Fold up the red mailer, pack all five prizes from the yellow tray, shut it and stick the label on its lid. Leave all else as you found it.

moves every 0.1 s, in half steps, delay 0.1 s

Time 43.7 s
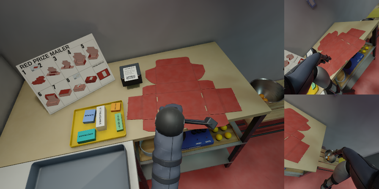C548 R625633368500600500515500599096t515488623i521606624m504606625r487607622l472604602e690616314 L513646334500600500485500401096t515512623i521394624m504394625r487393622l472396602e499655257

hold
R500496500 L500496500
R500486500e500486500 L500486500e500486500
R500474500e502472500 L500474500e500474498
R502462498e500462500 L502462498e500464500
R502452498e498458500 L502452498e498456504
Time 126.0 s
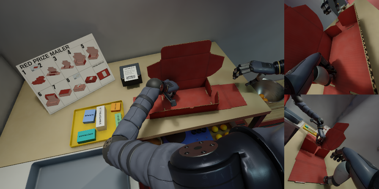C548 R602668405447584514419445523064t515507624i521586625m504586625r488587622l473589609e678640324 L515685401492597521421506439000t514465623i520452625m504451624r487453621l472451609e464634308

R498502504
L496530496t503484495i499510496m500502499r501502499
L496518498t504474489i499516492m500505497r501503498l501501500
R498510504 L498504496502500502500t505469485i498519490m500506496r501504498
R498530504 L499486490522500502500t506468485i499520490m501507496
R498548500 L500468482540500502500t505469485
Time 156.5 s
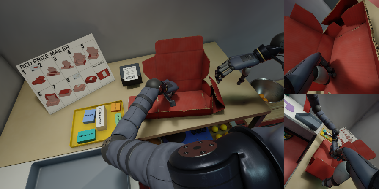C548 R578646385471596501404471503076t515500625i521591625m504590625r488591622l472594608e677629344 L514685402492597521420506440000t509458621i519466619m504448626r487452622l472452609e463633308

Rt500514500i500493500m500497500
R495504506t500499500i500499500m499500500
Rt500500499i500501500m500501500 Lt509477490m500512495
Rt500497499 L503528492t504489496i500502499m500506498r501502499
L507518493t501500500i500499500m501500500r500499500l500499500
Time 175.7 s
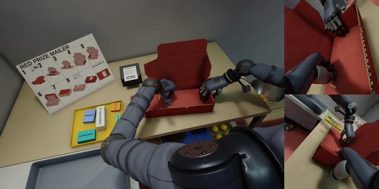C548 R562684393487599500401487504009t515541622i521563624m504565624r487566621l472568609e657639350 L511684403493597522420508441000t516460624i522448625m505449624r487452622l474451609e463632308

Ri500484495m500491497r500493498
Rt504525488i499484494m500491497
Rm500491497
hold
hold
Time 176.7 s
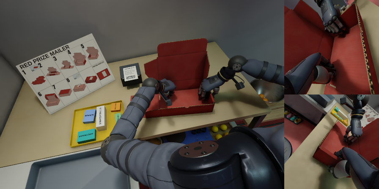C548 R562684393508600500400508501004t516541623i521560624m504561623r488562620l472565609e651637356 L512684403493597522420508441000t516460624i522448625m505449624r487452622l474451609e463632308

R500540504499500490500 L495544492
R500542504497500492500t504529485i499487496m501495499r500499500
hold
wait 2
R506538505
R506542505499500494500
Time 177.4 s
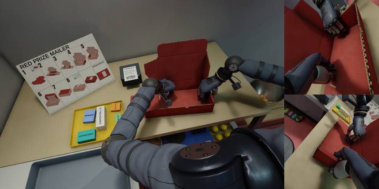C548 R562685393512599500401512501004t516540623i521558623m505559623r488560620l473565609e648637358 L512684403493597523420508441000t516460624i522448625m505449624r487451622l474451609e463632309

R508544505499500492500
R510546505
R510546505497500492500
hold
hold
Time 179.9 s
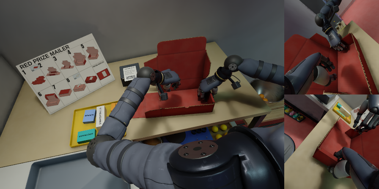C548 R562685393514599500401514500004t516540623i521559623m505560623r488561620l473565609e648636358 L520660392505594532415521452011t516466624i521439625m505440625r488440622l473438609e455628301

L585488447523456470500t500495499i500502500m499500500
L587492451523460472500t499500501i500500501m500501501r500503500
L588498462520466474500t500499500i500501500m501500500l500502500
L587506470520474478500t501490497i499506498m500503499r500503500l500504500
L588516478522482484500t500496500i500505500m500505500r500506500l500505500
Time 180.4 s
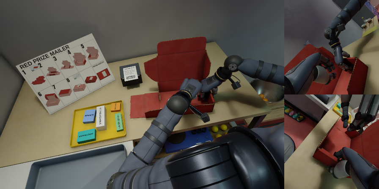C548 R562685393514599500401514500004t516541623i521559623m505560624r488561620l473565609e648636358 L542657380513584552443550435006t515463624i521441625m504441625r488443622l473441609e467647284

L586520483519488486500l500505500
L573528494515492489500i500502501m500504501l500504500
L556534505510494495500t500498501i500505500m500505500
L533524509t501494498i500504499m500502499
L511510507t502481492i499511495m500505497
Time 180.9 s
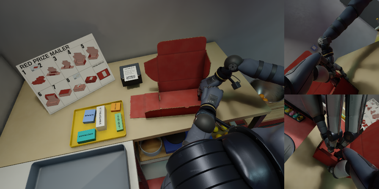C548 R562685393514599500401514500004t516541623i521559623m505560624r488561620l473565609e648636358 L562663378516574565454564438000t515458624i521447626m504448625r488449622l473447609e498662269

Lt504469485i498518492m501508496
L500504504t505468483i498520491m501509496
L500504504
L499516506i496519491
L497528506t504474485
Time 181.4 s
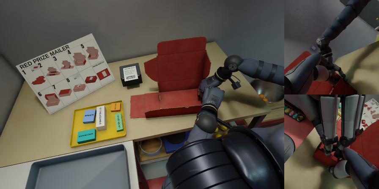C548 R562685393514599500401514500004t516541623i521559623m505560624r488561620l473565609e648636358 L562664378516574565454564438000t515451622i522447626m505449625r488449622l473447609e498662269

L499530506
L500526504i498520490
L500524504
L500530504
L499530506
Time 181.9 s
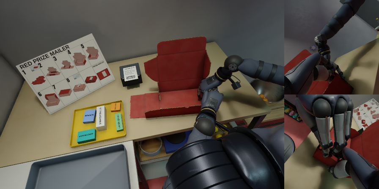C548 R562685393514599500401514501004t516541623i521559623m505560624r488561620l473565609e648636358 L561668378516573567455566440000t514448621i521446626m505447625r488449622l473447609e498662267

hold
hold
L499532506
L499536508
L499540508494500501500
L499542508
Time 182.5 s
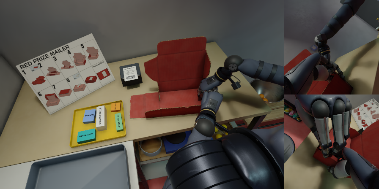C548 R562685393514599500401514501004t516541623i521559623m505560624r488561620l473565609e648636358 L561668378517572567455566440000t514447620i521445626m505446625r488449622l473447609e498662266

L499546508
L499548508t504483490i498520491m500511495r500504500l500504500
L499548508t504488494i498518493m500509496
Lt503494497i498515495m500508497
L499546510t502500500i498511496m500507498
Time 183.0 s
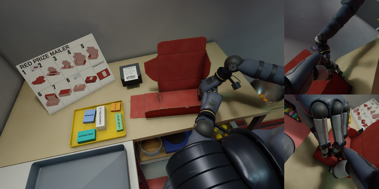C548 R562685393514599500401514501004t516541623i521559623m505560624r488561620l473565609e648636358 L561669377518571568455567441000t514445619i521444627m504445625r487452622l473451609e498662266

L499546510t502506502i500510497m501506499
Lt502507503i499509497
L499536510t502506503i498510496
L499512506i498511496
L498486502492500503500
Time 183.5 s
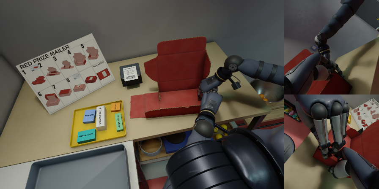C548 R562685393514599500401514501004t516541623i521559623m505560624r488561620l473565609e648636358 L561669377517573566455566439000t514445619i522443627m504446626r488453622l473451609e498662266

L488462501492502503500t501508503i499508497m501503498r500497500l499497500
R510526503 L467444505488504503500t501513503i499500499m500497499r500493500l499494500
R506512505500500496500 L438450517477508506500t501516503i500495500m500493500r500489500l500489500
R501502506500498500500 L415462527469510509500i499497499m500494500r500490500
R505502508500496500500 L405472528465508509500t500514502i499494499m500492500r500492500l500490500
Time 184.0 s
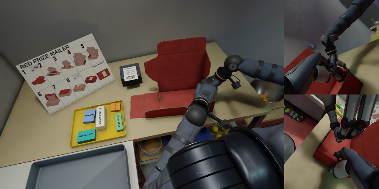C548 R562684394514599500401514500004t516541623i521559624m505561624r488562621l473565609e648636358 L548657379515584552448552432004t515462623i522442626m504442625r488443622l473442609e479654281

R511502507500492498500 L404480522461504509500t500507501i499496500m500495500r500494500
R516502505502490498500 L402494513457496510500t500508500i500492500m500493500r500492500l500492500
R516502505502492500500 L403506511455490510500
R515504507500492500500t503528485i500485494m500493497r500498500 L404516514453486512500t500508500i500493500m500493500r500492500l500493500
R515504509500490498500 L417516513457486510500r500495500l500495500
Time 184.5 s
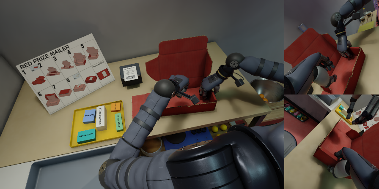C548 R565684395513599501401513492004t516542623i521560624m505561624r488561620l473565609e650635359 L521657382505599515449515415024t515473624i521433625m504434625r488433622l473431609e460637294

R515504509500490498500 L453510506475492506500
R514506505500492498500
R510512503
R506520501
R506530501
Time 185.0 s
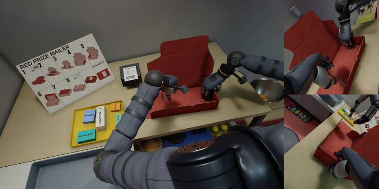C548 R567685397513599502402513487004t516541623i521560624m505560624r488560621l473565609e650634359 L515658382502600504452505412031t515477624i521431625m504430625r488429622l473428609e459635297

R506534501
R506534501i499487496m500495498r500498500
hold
hold
Rr500497499 L462508481506496497500t500502500i500497500m500497500r500497500l500497500
R506534501 L422514453515492491500t500504500i500495500m500496500r500496500l500495500
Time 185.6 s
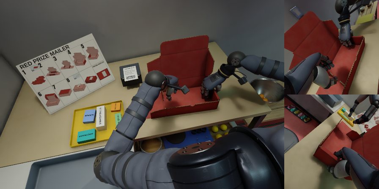C548 R567685397512599502402512487004t516541623i521559623m505559623r488559621l473565609e650634359 L515658382502600504452505412031t515477624i521431625m504430625r488429622l473428609e459635297

L411522444517492491500t500505500i500495500m500496500r500496500
L422530455513492493500m500497500l500497500
L452552480507496495500
R508534501 L480570502502498498500r500499500
L495578514e523530492
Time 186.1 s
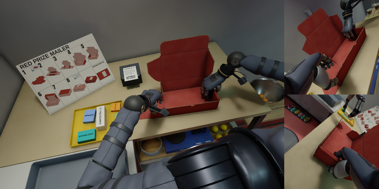C548 R567685397512599502402513487004t516540623i521559623m505559623r488558621l473565609e650634359 L496667370508598517459519411041t515481624i521425625m504425625r487425622l473422609e449629269

L496574520500500500500e524532504
L494546540500506502500e515522531
Re500502498 L497516562498514504500e511512561
L510504571498522504500
L526502571497530506500
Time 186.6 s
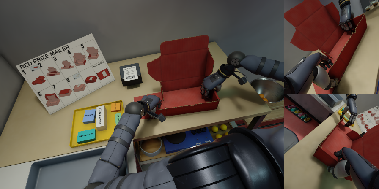C548 R567685397512599502402513487004t516540623i521559623m505559623r488558621l473565609e650634360 L495679380508598516452518414042t515482624i521425625m504425625r487424622l473422609e454635280

R508534501 L543500560497532508500
L556496547499532506500t500498500
L568496530499534506500
L573494516499534508500t500497500
L574496499499532508500
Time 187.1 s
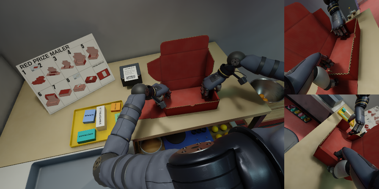C548 R567685397512599502402513487004t516540623i521559623m505559623r488558621l473565609e650634360 L509678391506599513427513433043t515483624i521425625m504425625r487424622l473422609e461636299

L570500484499530506500
L552504478500526504500t501498500
L534504479500518502500t501498500
L524506482500514502500
L515502487500512502500
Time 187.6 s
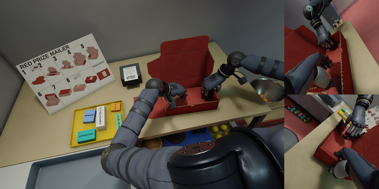C548 R567685397512599502402513487004t516540623i521559623m505559623r488558621l473565609e650634360 L524678386504599512412509453041t514481624i521425625m504425625r487424622l473422609e463637302

L491480507t501499500
L466452525498496500500t501498500i500503500m500503500r500503500l500503500
L458422526491474491500t501495500m500501500
L456408520487458485500t501493499i500504500m500501500r500502500l500502500
L438438521493470487500t500496500i500501500
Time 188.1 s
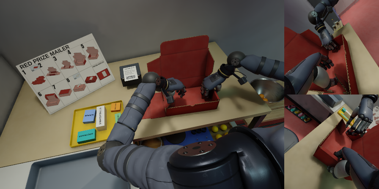C548 R567685397512599502402512487004t516540623i521559623m505559623r488558621l473565609e650634360 L518665388507599509417511445035t515478624i521428625m504426625r487427622l473425609e458631303

R506532501 L414478524501488490500t500503500i500497500m500498500r500497500l500497500
R506524503498500502500 L401500527505498490500t499512500i500491500m500494500r500493500l500493500
R506512503497500508500 L401504529505500490500t500507500i500496500m500498500r500497500l500497500
R504502504497502512500 L403504528507502491500t500511500i500491500m500492500r500492500l500495500
R502492504499502514500 L402506523509506489500t500504500i500497500m500497500r500497500
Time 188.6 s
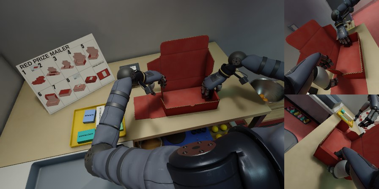C548 R567685397508600500401508487004t517541623i522560624m505560624r488559621l473565609e652634358 L495659394516598512424520438046t515483624i521422625m504422625r487422622l473420609e453627299

R502488502498500518500 L404520514514512481500t500508500i500492500m500492500r500492500l500494500
R502486500498498520500i499485494 L413532506518520474500t500503500i500498500m500498500r500497500
R504492500496498518500 L436538500516522473500t500505500i500496500m500495500r500495500l500495500
R504498502497498516500t502526486i499483493m500493496 L456534500514520477500
R506500503499498516500 L464534499514518481500i500498500
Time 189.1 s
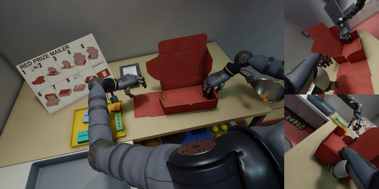C548 R567682397491600498401491486003t517543622i522562625m505561624r488560621l473565609e656636355 L473665397539590521423544454061t515491624i521415626m504415625r487414622l472412609e458628306

R506500501498498518500 L470528497511514485500
R508500501496496522500t502524487r500495498 L484516495507508491500
R508500501496496522500 L496506498
R504498500499498514500
hold
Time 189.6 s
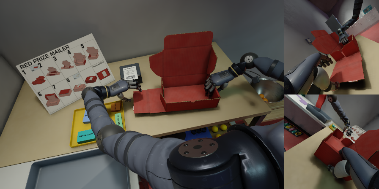C548 R569682398474597495405474484003t517543622i522562625m504561624r487559621l473565609e658638351 L469669397550583524425555465064t515493624i521414626m504413625r487413622l473411609e461626314

hold
hold
hold
R500500498 L500500498
R501498494t501524488i498481492m500493497r501496499 L501498494
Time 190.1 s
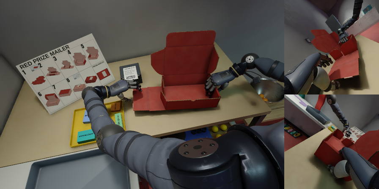C548 R568682398474596495405473483003t517543622i522562625m504561624r487559621l473565609e658638351 L469669397550584523424555464064t515493624i521414626m504413625r487413622l473411609e461626314

R501498492 L501498494
hold
R500500500500500502500
hold
hold
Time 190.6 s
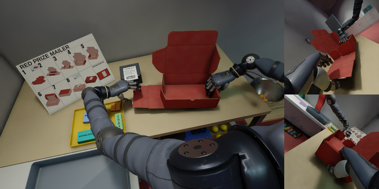C548 R568682397473596495405473483003t517543622i520562625m504560624r488558621l473565609e658638351 L469669396550584523424555464064t515493624i521414626m504413625r487413622l473411609e461627312

R500498498500490502500t500523488 L502496472500492500500
R500498498500482502500 L505492446500486500500
R498496500502480500500 L502492452500488500500
R500498500502480500500 L502494480
R500502502500486500500
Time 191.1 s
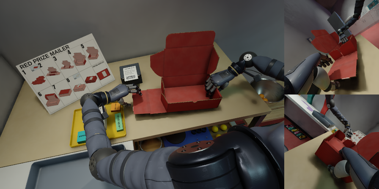C548 R568681397474596492409473470003t517543622i520562625m504560624r488558621l473565609e654637354 L469668388547584527427555458064t515493624i521414626m504413625r487413622l473411609e456632297

R502504502498494500500
hold
R500496498 L500500498
R498496498t499523489r500497499
hold
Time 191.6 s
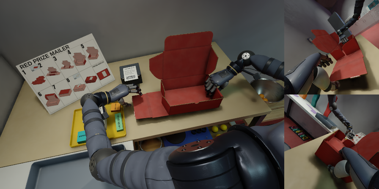C548 R568681397475596490409473467003t517543622i520562625m504560624r488558621l473565609e653637355 L469668388548584527427555459064t515493624i521414626m504413625r487413622l473411609e457632297

R500500502
R502500502 L502500502
R502500500
hold
hold
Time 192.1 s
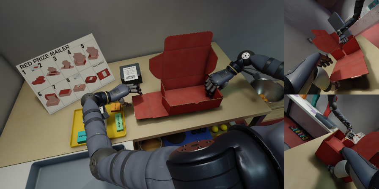C548 R568682397475596490409473467003t517543622i520562625m504560624r487558621l473565609e653637355 L470668388548584527427555459064t515493624i521414626m504413625r487413622l473411609e457632297

L500524496
L503548494
L507554495500498500500
L510546497
Rt498522489i500480491 L522528500e506508497
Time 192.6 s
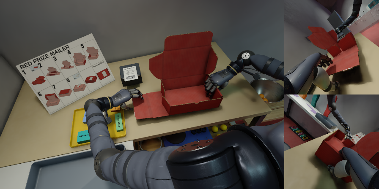C548 R568682397475596490409473467003t517543622i520562625m504560624r487558621l473565609e653637355 L471679388548584527428555458064t515493624i521414626m504413625r487413622l473411609e460636298

R500500500502500498500 L532508505
R494500497510500479500 L530494505
R490502495516500459500 L524486504
R490512495516500459500 L512490501
R490520495513502467500 L506492499
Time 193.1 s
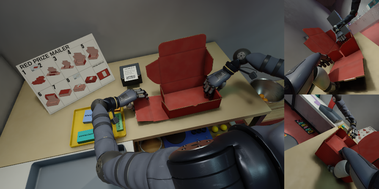C548 R568683397498600499406498466003t516542623i520561624m504560624r487557621l473565609e651634359 L477678388547584527428555458066t514494624i521414626m504413625r487413622l473411609e460637296

R494514497508502481500 L511470493
R498504500t499525488i500482493m500496499r500499500 L520442484t501498501
L530432479
L540436479t501497501
L548442480t502496500
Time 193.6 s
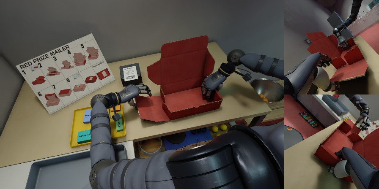C548 R568685397507600502406507467004t515540623i520559624m504559624r487557621l473565609e649633360 L484664384547584527427554458066t514494625i521414626m504413625r487413622l473411609e456636287

L552446482
L555450493e487490487
R500506500t500527486i501485493r501500500 L558454503
L563460512
L571468514
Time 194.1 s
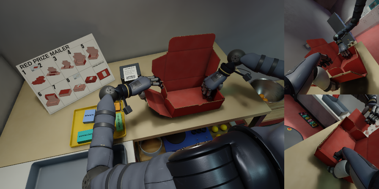C548 R568685397506600502406507467004t516539624i521558623m504558623r488557621l473565609e650633360 L499651383547584527427554458065t515493624i521414626m504413625r487413622l473411609e454634285

L573478514
Rt500528486i499486495m500498499r499498499 L569486514
L547492510
L518498504
L476506496
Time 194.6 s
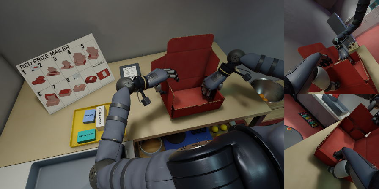C548 R568685397506600502406507467004t516540624i522559623m504559623r487557621l473565609e649633360 L514647386547584527427554458064t515493624i521414626m504413625r487413622l473411609e457636290

L441514489
R502506498 L427520488
L427522488
L433532488
L433536488500502502500t500499500r500503500l500502500
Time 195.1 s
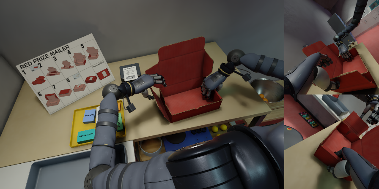C548 R567685397506600503406507467004t516541623i522560624m504560624r487558621l473565609e649633360 L496653382548583528428555458063t516492624i521414626m504413625r487413622l473411609e454635284

Rt500526487i498484493m501495498r501497499 L421522485497518506500t499495500i500502500m500501500r500506500l500506500e484476517
L407504484495534510500t500489500i500505500m500503500
L403498485495538512500t500479497i500511499m500507499
L409506486495536510500t501476496i500513499m500509499r500503500l500502500
L427524490497524506500t499499500i500504500m500506500r500507500l500506500
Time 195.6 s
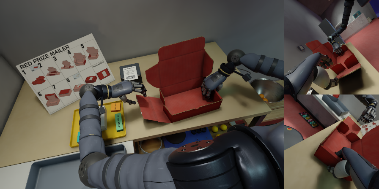C548 R567685397506600502406507467004t515541623i520560624m505559624r488558621l473565609e649633360 L471657377547587513416549478035t516472623i521424625m504420624r487419622l473417609e451626296

L446538495498510504500t499504502i500504501m500510501r500511500l500510500
L470528499i500503501m500504501r500505500l500504500
Li500505500m500505500r500505500l500504500
L502502502t500496499l500502500
L502500502t501486497i500508498m500505499
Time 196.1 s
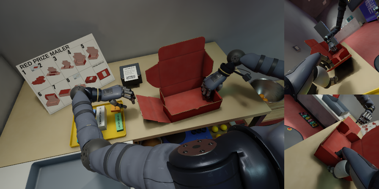C548 R567685397506600502406507467004t515541623i520560624m505559624r488558621l473565609e649633360 L464662377547588510414548481033t515477624i521429626m504427625r487428622l473425609e452624301

R502506500 L502504500t500498500i500502500m500501500
R502510500 L507520487500496500500t500504501i500499500m500501500
R502516500 L514540473500492498500
R502520500 L517550465500490498500
R502524500 L519548470500490498500
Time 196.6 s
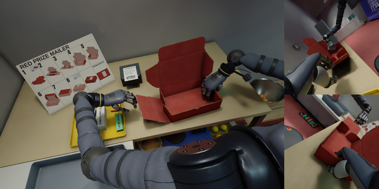C548 R567685397506600503406506467004t515541623i520559623m505559623r488558621l473565609e649633360 L467669372546588512415548477030t515475624i521430625m504430625r487430622l473427609e452629293

R502526500t501526487m500497499 L523528486500494498500
Rt504530485i500488496m500496499 L528500504t500502500i500498500m500498500r500498500l500499500
L535474515e495496490
L543458516t500505500i500496500m500495500r500496500l500496500
L547456516t500505500i500495500m500493501r500495500l500495500
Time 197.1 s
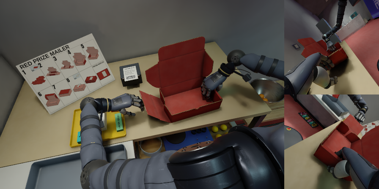C548 R567685397506600503406506467004t516540623i521559623m504559623r488557621l473565609e649633360 L476667371547587514416549475035t515478624i521428625m504428625r487427622l473426609e452631288

L549462516
L553470517t500507500i500494500m500490500r500494500l500494500
L557478519i500495500m500491500
L556488521503502494500
L552496523503504488500
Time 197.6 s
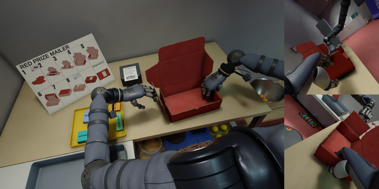C548 R567685397506600503406506467004t516540623i521559623m504559623r488557621l473565609e649633360 L491659375548587514417550476053t515486624i521420625m504416625r487420622l473418609e454633289

L550502524503504486500r500499500
L550506524503504486500m500499500
R504526498498500498500 L550520522504502482500m500501500
L548532520506500480500e533528513
L539534515503500486500m500501500
